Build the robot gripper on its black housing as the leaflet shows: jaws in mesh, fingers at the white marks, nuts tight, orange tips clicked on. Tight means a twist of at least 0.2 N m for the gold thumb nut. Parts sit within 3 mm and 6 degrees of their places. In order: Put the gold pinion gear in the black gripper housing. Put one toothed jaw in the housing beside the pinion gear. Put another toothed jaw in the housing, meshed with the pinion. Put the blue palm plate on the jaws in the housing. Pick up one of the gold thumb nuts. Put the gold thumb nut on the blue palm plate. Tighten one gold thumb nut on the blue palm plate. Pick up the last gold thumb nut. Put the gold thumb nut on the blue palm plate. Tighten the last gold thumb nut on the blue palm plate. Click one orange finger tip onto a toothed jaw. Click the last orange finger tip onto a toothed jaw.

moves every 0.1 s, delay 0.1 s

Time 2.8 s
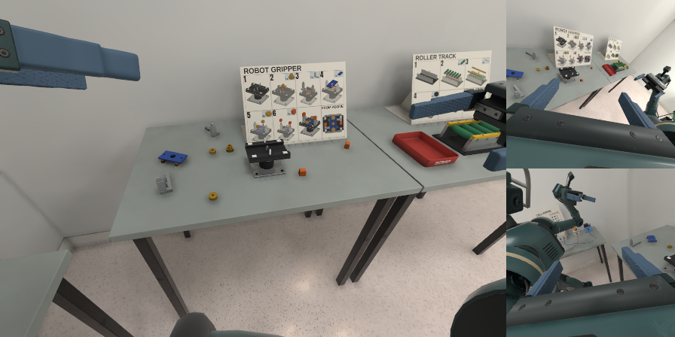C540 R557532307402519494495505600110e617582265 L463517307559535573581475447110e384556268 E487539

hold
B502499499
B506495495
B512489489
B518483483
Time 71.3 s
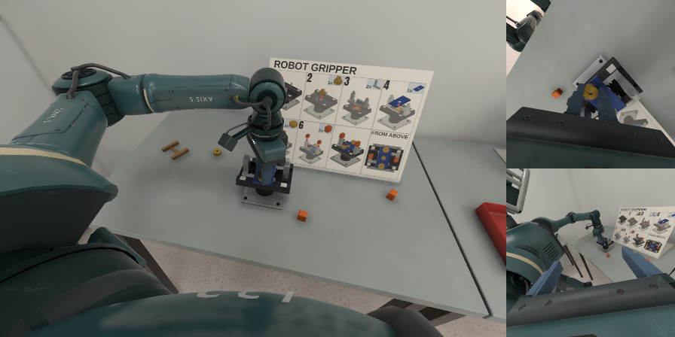C545 R596530243427519566568505573110e608580171 L506597340501600499467501594024e431545338 E533545

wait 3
L500498500
hold
hold
L500498500500496500510
L500499500500489500507
L499500500500471501500
L500501500500454500500
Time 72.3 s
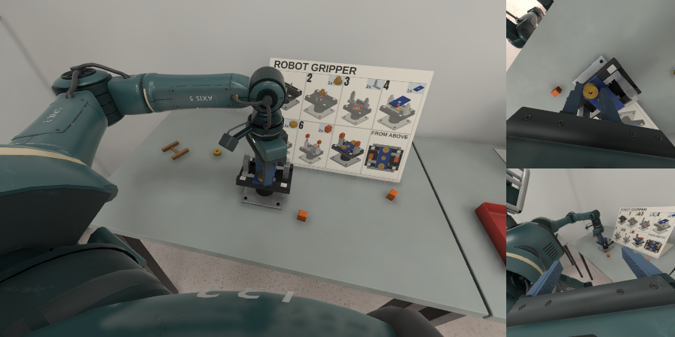C545 R596530243427519566568505573110e608580171 L506597340501600499463501593032e431545339 E533545

L500500500500445500500
L500500500500443500500
L500500500500443500500
L500501499500443500500e500499500
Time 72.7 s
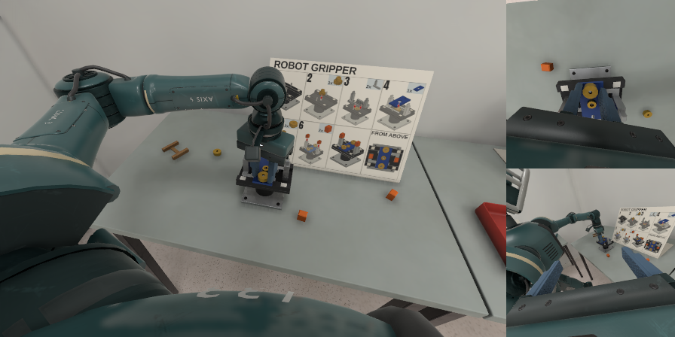C545 R596530243427519566568505573110e608580171 L506597341500600500409500541031e432546338 E533545

L500500499500443500500
L500500500500443500500
L500500500500443500500
L500500500500443500500
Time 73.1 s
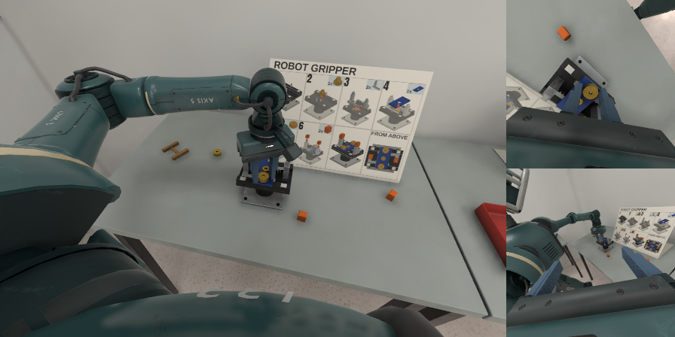C545 R596531243427519566568505573110e608580171 L506597340500600500408500460031e432547339 E533545

L500500500500443499500
L500500500500443500500e499499500
L500500500500443500500
L500500500501443500500
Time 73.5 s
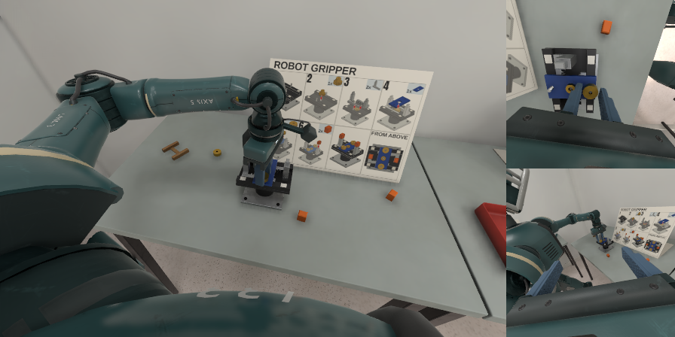C545 R596530243427519566568505573110e608580171 L506597340500600499469499405031e432548338 E533545

L500500500501443500500
L500500500500443500500
L500500500500443500500
L500500500500443500500e499500500
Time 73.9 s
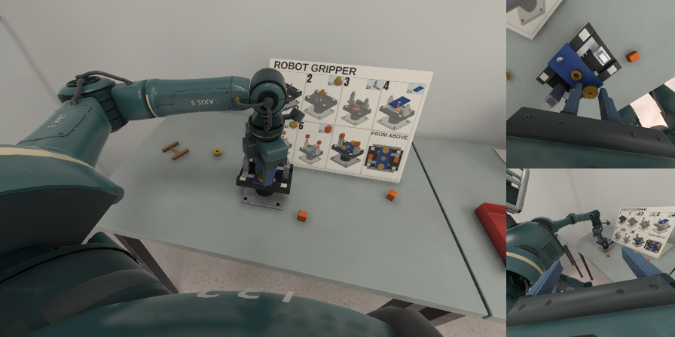C545 R596530243427519566568505573110e608580171 L506597340500600500539500408031e432549338 E533545

L500500500500443500500
L500500500500443500500
L500500500500443500500
L500500500500443500500
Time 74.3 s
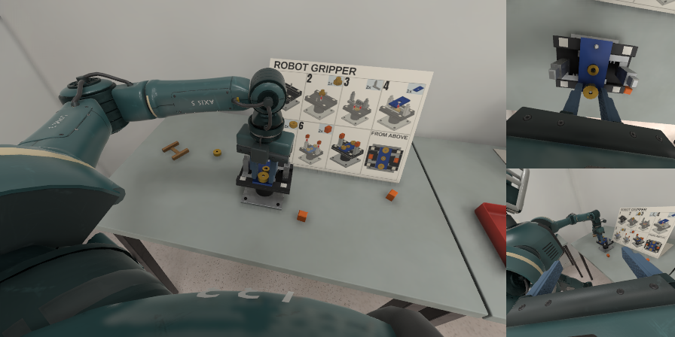C545 R596530243427519566568505573110e608580171 L506597340500600500597500477031e432549338 E533545

L500500500500443500500e499499500
L500500500500443500500
L500500500500443500500
L500501500500447500469
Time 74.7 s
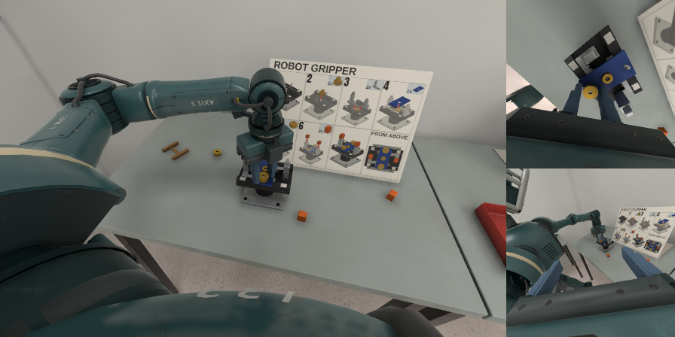C545 R596531243427519566568505573110e608580171 L506597340500600499582500557031e432550338 E533545

L500500500500470500500
L500499500500498500500
L500500500500527500500
L500500500500547500500
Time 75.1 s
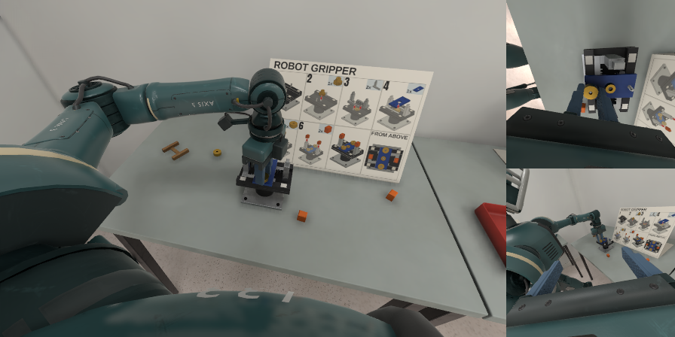C545 R596531243427519566568505573110e608580171 L506597340500600499550500587024e432551338 E533545

L500499500500555500500
L500499500500557500500
L500499500500557500500e501494501
L500499500500557500500
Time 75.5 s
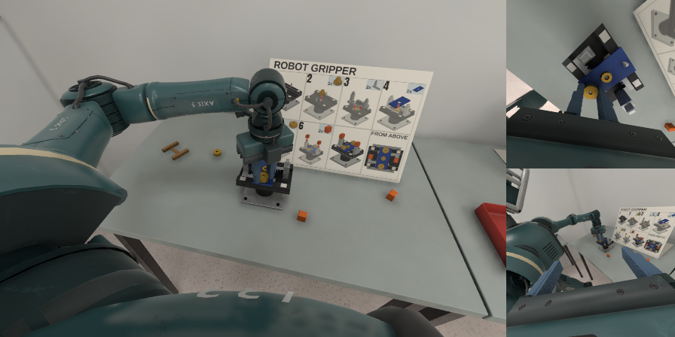C545 R596531243427519566568505573110e608580171 L506597340500600500595500530024e432550338 E533545

L500499500500557500500
L500499500500557500500
L500499500500558500500
L500499500500557500500
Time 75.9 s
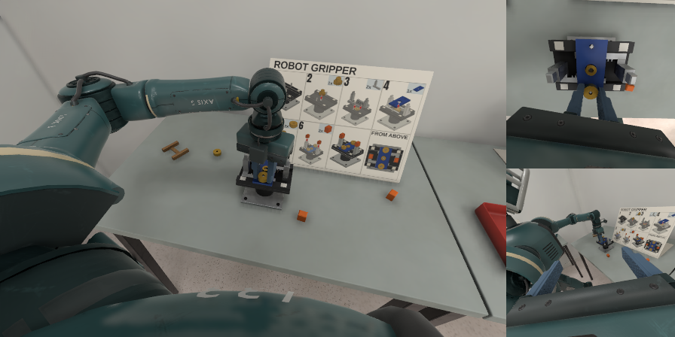C545 R596530243427519566568505573110e608580171 L506597340500600500586500449024e432549338 E533545

L500499500500557500500
L500499500500556500500
L500499500500557500500
L500499500500557500500e499496500
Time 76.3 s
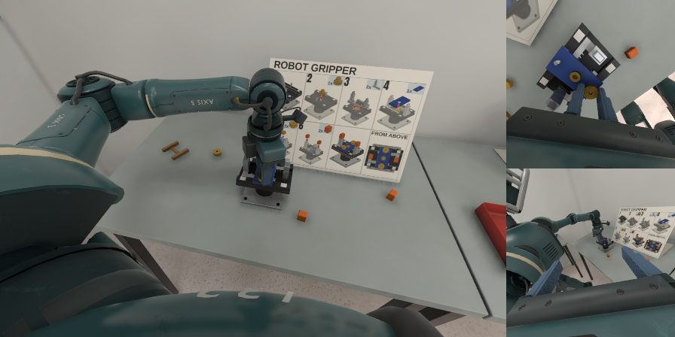C545 R596530243427519566568505573110e608580171 L506597340500600500521499402024e432548338 E533545

L500499500500558500500
L500499500500557500500
L500499500500557500500
L500499500500557500500
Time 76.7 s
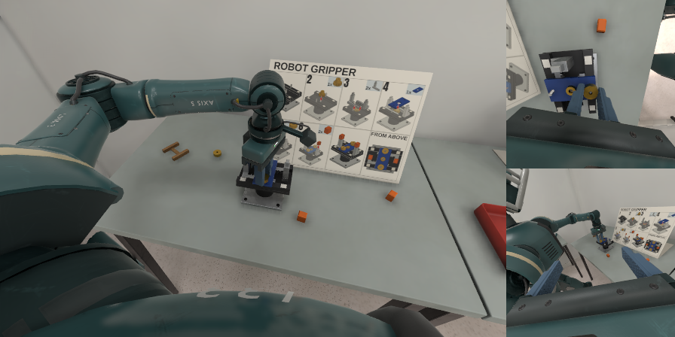C545 R596531243428519566568505573110e608581171 L506598340500600499442500419024e432548338 E533545

L500499500500557500500
L500499500500557500500
L500499500500558500500
L500499500500557500500e501494501
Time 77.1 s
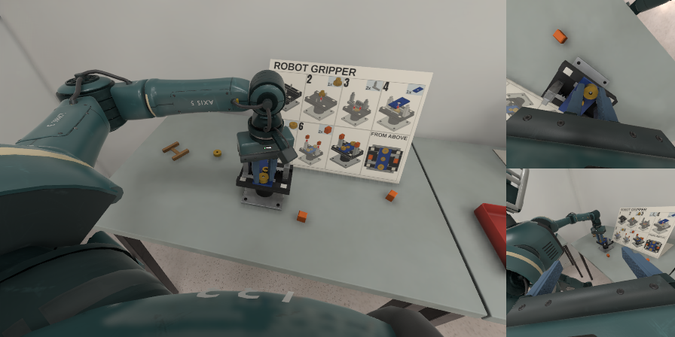C545 R596531243427519566568505573110e608581171 L506598340500600499401500489024e432548338 E533545

L500499500500557500500
L500499500500557500500
L500499500500557500500
L500499500500554500500
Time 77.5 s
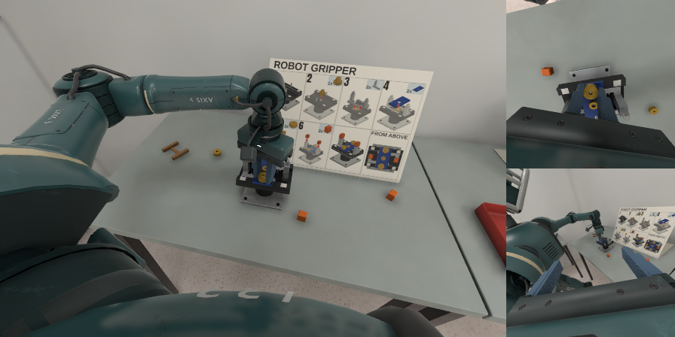C545 R596530243427519566568505573110e608580171 L506597340500600499425501566024e431546338 E533545

L500499500500535500500
hold
hold
L500499500500500500500
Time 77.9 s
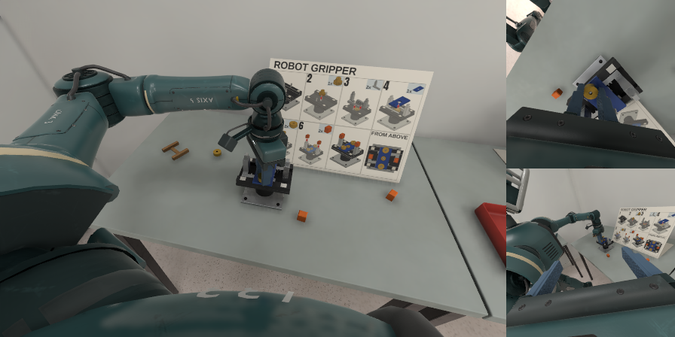C545 R596530243427519566568505573110e608580171 L506598340500600499467501595024e431546338 E533545

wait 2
L500499500500496500510
L500499500500489500507
L500499500500471500500
L500500500500454500500
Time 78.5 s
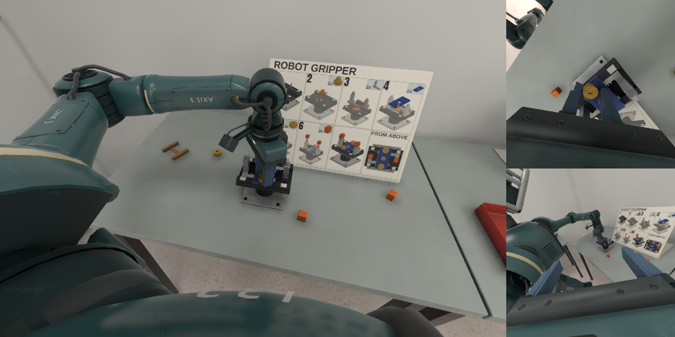C545 R596530243427519566568505573110e608580171 L506597340500600499461501592031e431546339 E533545

L500501500500445500500
L500501500500443500500e499499500
L500500500500443500500
L500500500500443500500
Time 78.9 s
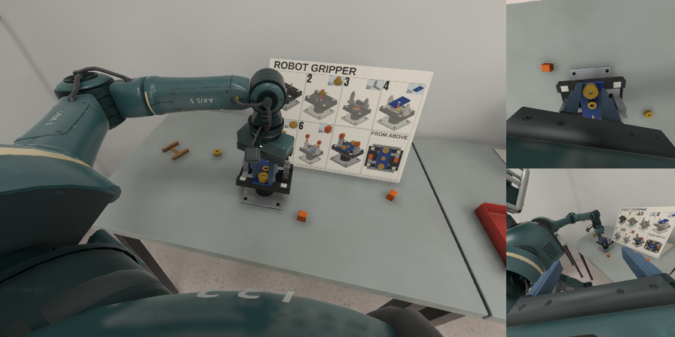C545 R596531243427519566568505573110e608580171 L506597340501600499414501551031e432546338 E533545

L500500499500443500500
L500500500500443500500
L500500500500443500500
L500500500500442500500e499499500
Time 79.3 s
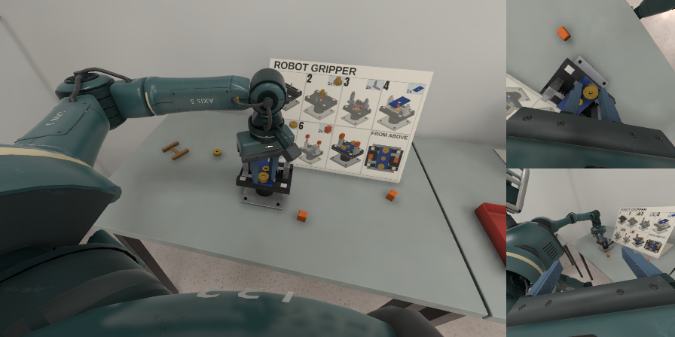C545 R596531243427519566568505573110e608580171 L506597340500600500408500461031e432547338 E533545

L500500500500443500500
L499500500500443500500
L500500500500443500500
L500500500500443500500
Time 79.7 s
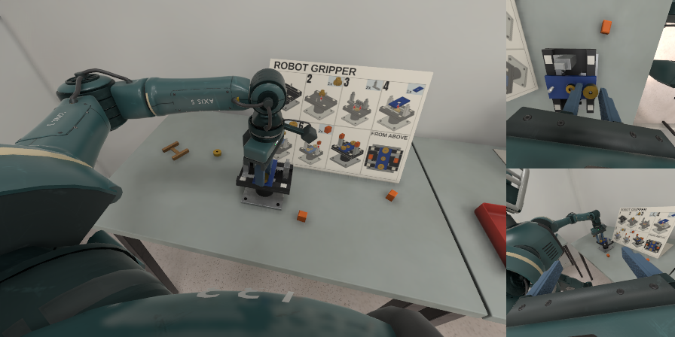C545 R596531243427519566568505573110e608581171 L506597340500600499468499405031e432548338 E533545

L500500500501443500500
L500500500501443500500e499500500
L500500500500443500500
L500500500500445500500
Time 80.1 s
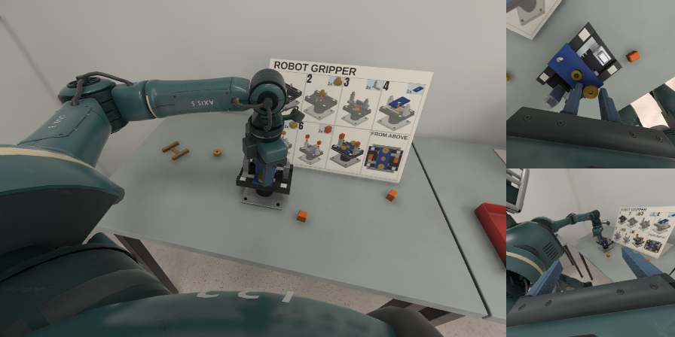C545 R596531243427519566568505573110e608581171 L506597340500600500548500412031e432549338 E533545

L500500500500461500500
L500500500500479500469
L500500500500495500500
L500500500500508500500
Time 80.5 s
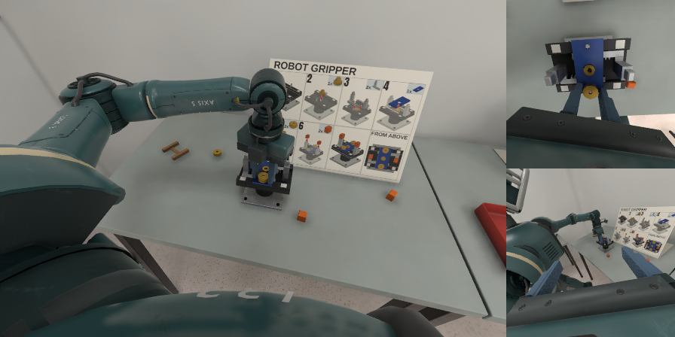C545 R596531243427519566568505573110e608581171 L506597340500600500587500451031e432549338 E533545

L500500500500529500500
L500500500500547500500
L500500500500555500500
L500500500500556500500e499496500
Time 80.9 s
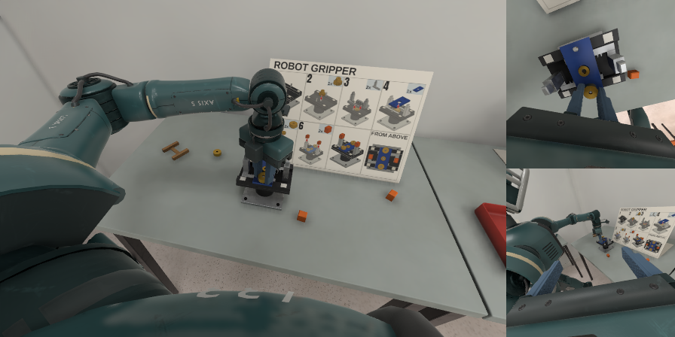C545 R596531243427519566568505573110e608581171 L506597340500600500565500424024e432549338 E533545

L500500500500557500500
L500500500500558500500
L500500500500557500500
L500500500500557500500
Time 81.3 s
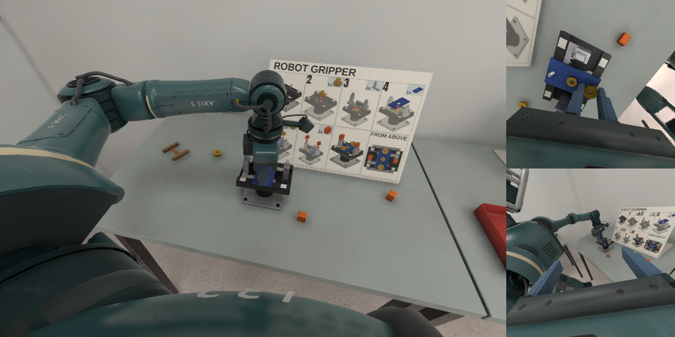C545 R596531243428519566568505573110e608581171 L506598340500600500488500401024e432549338 E533545

L500500500500557500500
L500500500500557500500
L500500500500557500500
L500500500500557500500
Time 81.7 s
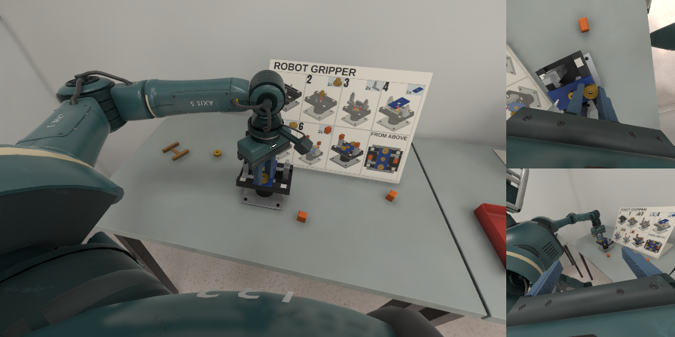C545 R596531243427519566568505573110e608581171 L506598340501600500418500442024e431548338 E533545

L500500500500557500500e501494501
L500500500500555500500
L500500500500547500500
L500500500500537500500
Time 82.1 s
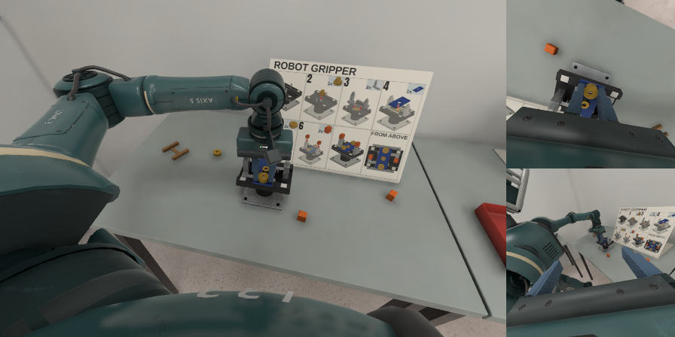C545 R596531243427519566568505573110e608581171 L506597340501600499402501520024e431546338 E533545

L500500500500530500500
L500500500500526500500
L500500500500517500500
hold
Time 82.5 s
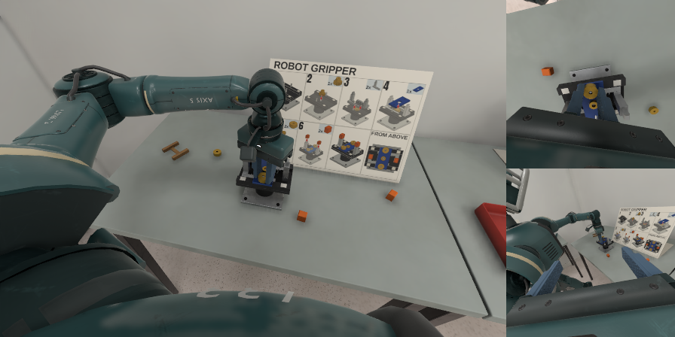C545 R596531243427519566568505573110e608580171 L506597340501600499421501561024e431546338 E533545

hold
hold
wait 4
L500501500500501500510
L500501500500501500508
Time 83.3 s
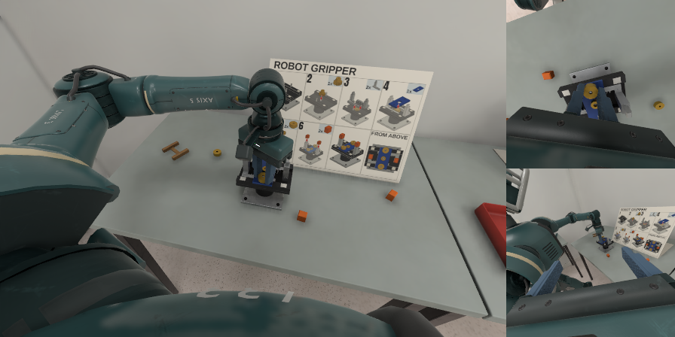C545 R596531243427519566568505573110e608581171 L506597340501600499424501565024e431546338 E533545

hold
hold
hold
hold
L500500500500477500500
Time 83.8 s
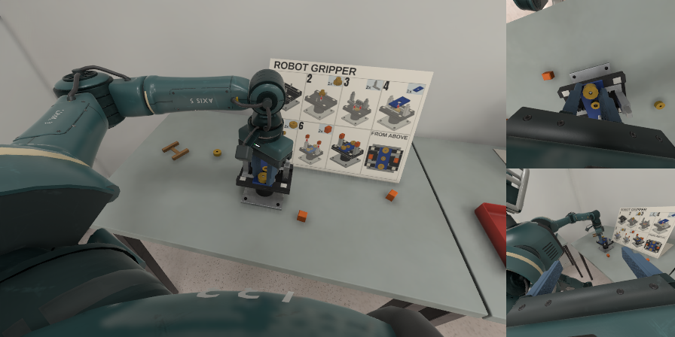C545 R596531243427519566568505573110e608581171 L506598340501600499425501566032e431546338 E533545

L500499500500455500500
L500500500500445500500
L500500500500444500500
L500500500499443500500
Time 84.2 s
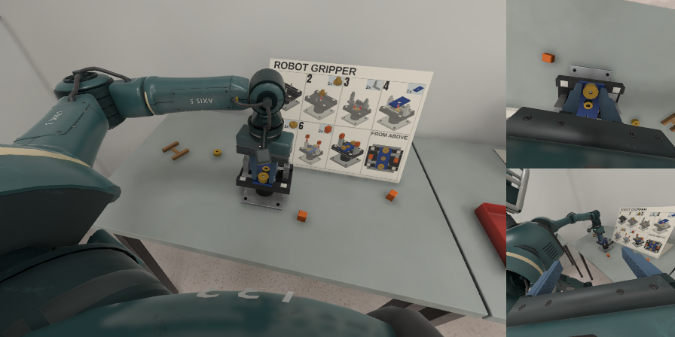C545 R596531243427519566568505573110e608581171 L506597340501600499405501530032e431547338 E533545

L500500500499444500500e500499500
L500500500500444501500
L500500500500444501500
L500500500500444500500
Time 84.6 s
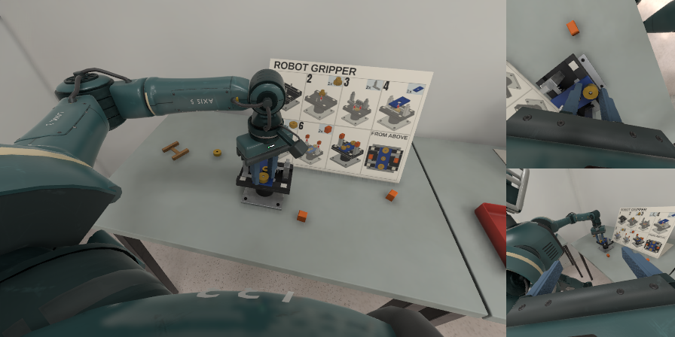C545 R596531243427519566568505573110e608581171 L506598340501600499413500451032e432547338 E533545

L499500500500444500500
L500500500500444500500e499499500
L500500500500444500500
L500500500500444500500
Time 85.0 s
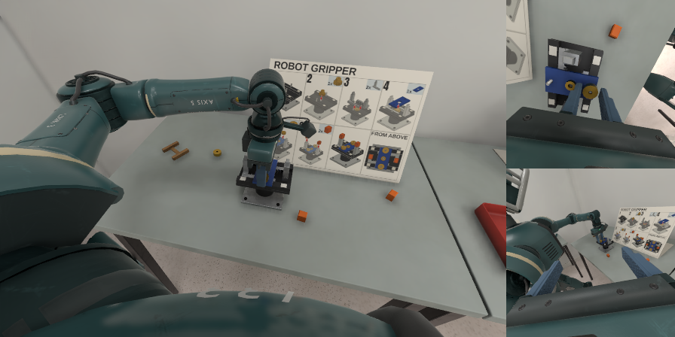C545 R596531243427519566568505573110e608581171 L506598340501600499487499401032e432548338 E533545

L500498500500448500500
L500487500500466500500
L498473502500486500503
L492461506500494500500
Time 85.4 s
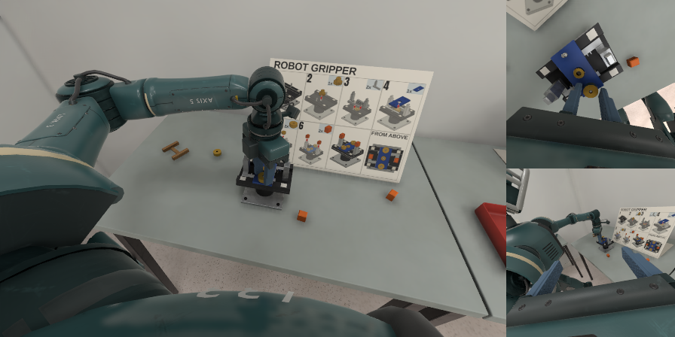C545 R596530243427519566568505573110e608580171 L506595340501600499553499415032e431548338 E533545

L485457511500493500500
L475469518500488500500
L467485524500484500500
L464503527500482501500
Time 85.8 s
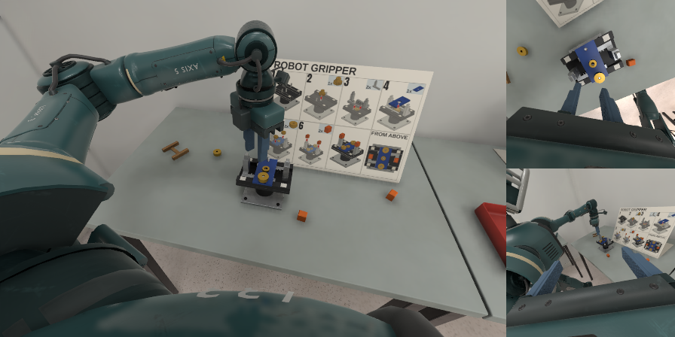C545 R596530243427519566568505573110e608580171 L499580345501600500563499423035e427542337 E533545

L463515527500482501504
L464522527500482501500
L464525527500482500500
L467527527500482500500e480501487
